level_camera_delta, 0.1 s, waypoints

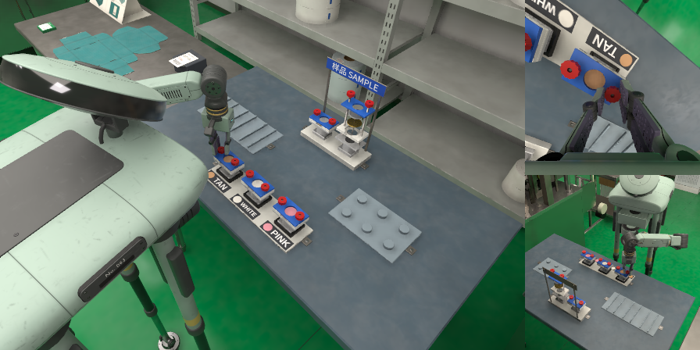R -132 802 867, 0 100 0, -96 0 27, 23. Base. Camera 899, 0 73 68, 100 0 0

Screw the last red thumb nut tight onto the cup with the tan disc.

R500500500500556500490 B500500500
